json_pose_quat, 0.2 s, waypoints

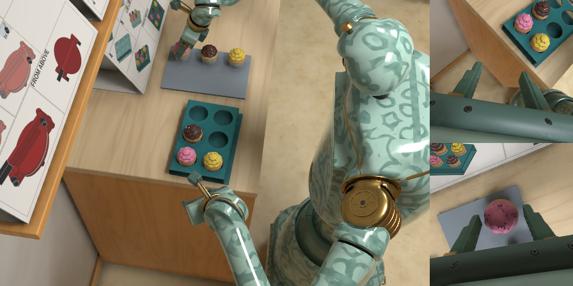R 586 -397 60, 39 -6 -92, -14 -99 0, 67. L 442 177 159, 36 -51 -79, -82 -58 0, 60. Base. Camera 354 730 1326, 5 -52 -85, -99 -14 2
{"right": {"position": [0.586, -0.397, 0.060], "rotation": [0.014, 0.977, -0.070, 0.199], "gripper": 0.067}, "left": {"position": [0.442, 0.177, 0.159], "rotation": [0.151, 0.839, -0.435, 0.290], "gripper": 0.060}, "base": [0.000, 0.000, 0.000]}

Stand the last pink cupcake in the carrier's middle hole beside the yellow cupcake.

{"right": {"position": [0.588, -0.397, 0.053], "rotation": [0.014, 0.977, -0.070, 0.201], "gripper": 0.066}}
